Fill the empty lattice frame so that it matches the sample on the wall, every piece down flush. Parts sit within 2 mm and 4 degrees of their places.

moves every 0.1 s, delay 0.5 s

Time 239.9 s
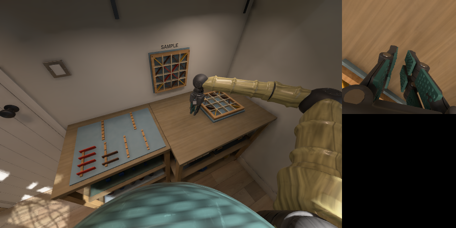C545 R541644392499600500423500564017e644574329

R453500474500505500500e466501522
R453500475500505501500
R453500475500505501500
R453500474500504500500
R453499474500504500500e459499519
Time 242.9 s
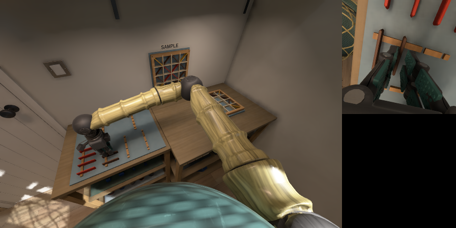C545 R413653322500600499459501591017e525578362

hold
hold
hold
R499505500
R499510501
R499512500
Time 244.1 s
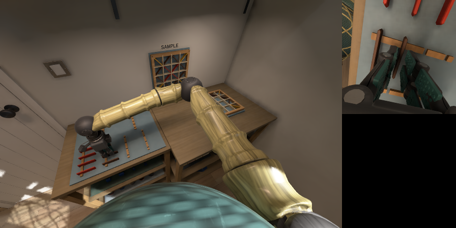C545 R413656322500600499459501591017e525579362

R500500500500500500500
hold
hold
hold
R500496500e501501501
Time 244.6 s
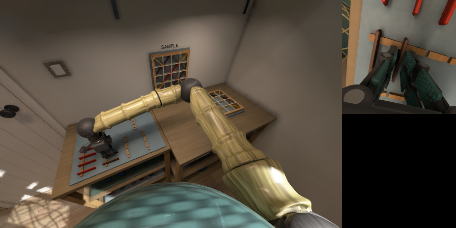C545 R413658322499600499459501591017e525580362

R500491500e501500501
R501482500
R504474501500501500500
R517471508500502500500
R532473515500504500500
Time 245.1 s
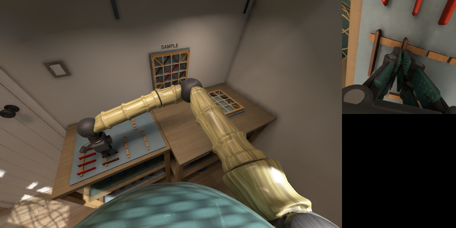C545 R413658323499600499459501591006e525580362

R543480520499505500500
R547488522499506499500e552494506
R549494523500506499500e554499504
R550498524500506499500
R550499523500506499500
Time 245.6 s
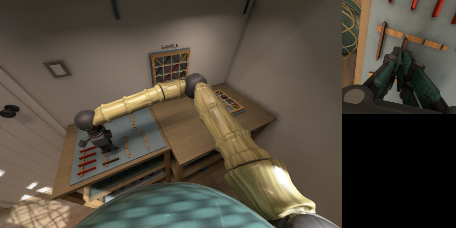C545 R418647325499600500461500592006e529575363

R550500523500506499500
R549500523500506499500e555500494
R549500524500506499500e556503492
R550500523500506500500
R549500523500506500500
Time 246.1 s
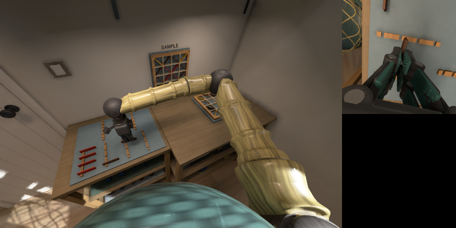C545 R444642337499600499471500596006e558572365

R549500523500506499500e552499484
R549499524500506499500e550502482
R549500523500506499500e549501480
R549500523500506499500e545500479
R549500522500506499500e545501477
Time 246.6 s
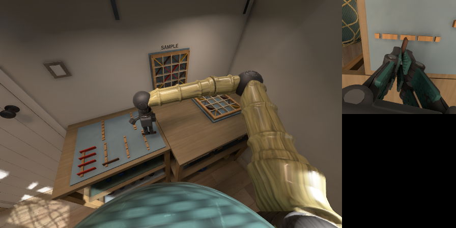C545 R471642349498600499482500598006e588572361

R549500523500506500500e544500475
R549500523500506500500e539501475
R549499523500506499500e536502475
R549500523500506499500e535502474
R549500523500506500500e532503474
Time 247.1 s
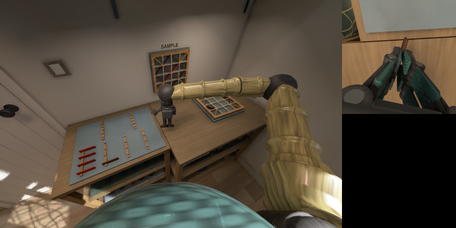C545 R499641362499600499494501600006e615571350

R549499523500506500500e530502474
R549500523500506499500e526502476
R549500523501506499500e524502476
R549500523501506499500e523501476
R549500522500506500500e522502476
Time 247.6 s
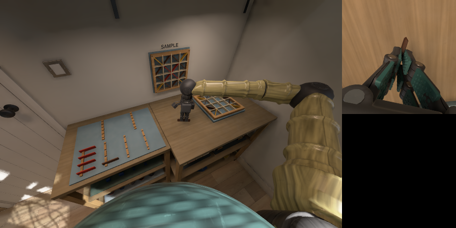C545 R526641374499600499505501600006e637572336

R549499523500506500500e518502479
R549499523500506499500e516503481
R549499523501506499500
R548500523501506499500
R548501522500506499500
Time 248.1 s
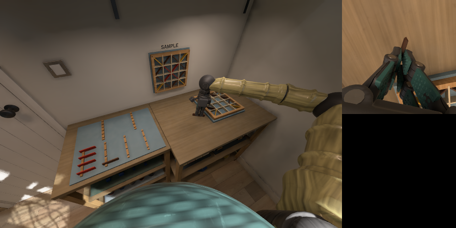C545 R553642387499600499517501599006e652573322

R548502523500506499500
R548503523501506500500
R544506521501506500500e505506493
R538510518501505499500
R523514511
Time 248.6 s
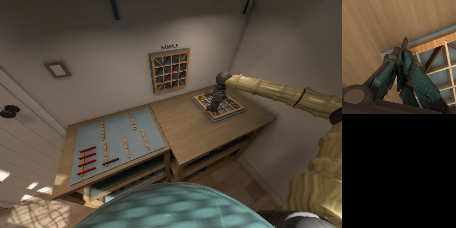C545 R580642399498600499528501596006e660575311

R509514504
R501509500
R499503500500501500500
hold
R498499500500500500500
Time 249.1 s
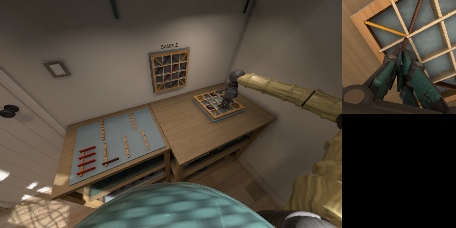C545 R604645410498600499537501593006e663576306

hold
R499499499
R499499499
R498499499
hold
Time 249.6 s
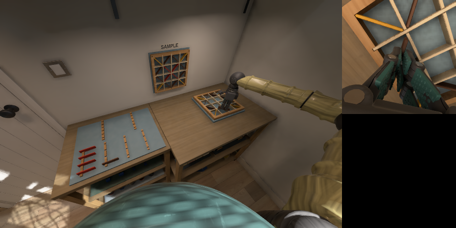C545 R605649410499600500538501592006e664577306

R499499500
hold
hold
R498500500
hold
R498501500
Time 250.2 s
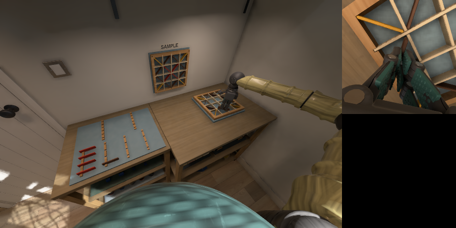C545 R605649410499600500538501593006e664577306

R499502499
R499503499
R499503500
R499504500
R500504500
R500505499
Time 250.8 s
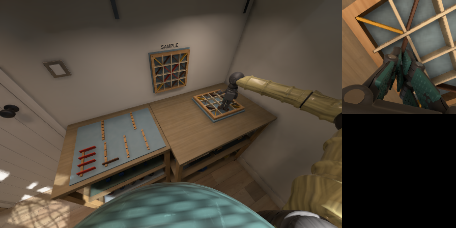C545 R604649410499600500538501593006e663577307

R499507499
R499508500
R499507500
R499506499
R499504499
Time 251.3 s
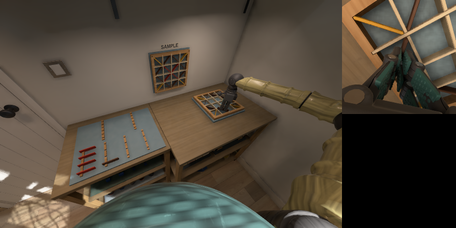C545 R604652410499600500538501593006e663578307

R499502499
R499501500
hold
hold
R499500499500500500510
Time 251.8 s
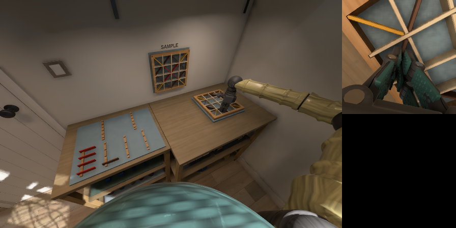C545 R604656410499600500538501592006e663579307

R499500499500500500504
R499498500
R499491499
R499483499
R493478496500499500500
R484477492500498500500
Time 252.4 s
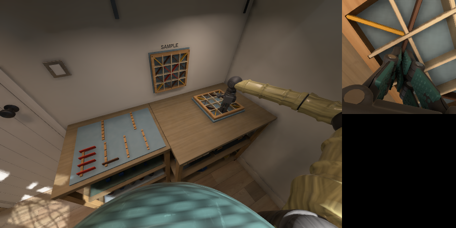C545 R604656410499600500538501593006e663579307

R471481485500497500500e500498500
R460487479500495500507
R454492476500494500500
R452495475500494500500
R452498474499494500500
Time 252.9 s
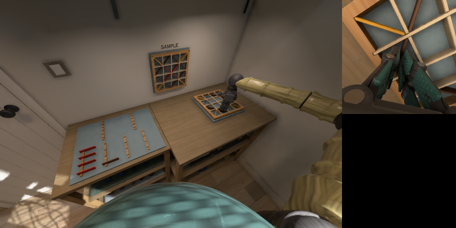C545 R603650410498600500537501593010e663577307

R452499474499494500500e491501513
R452500475499494500500
R452500475500494501500
R452500475500494501500
R452499474499494500500
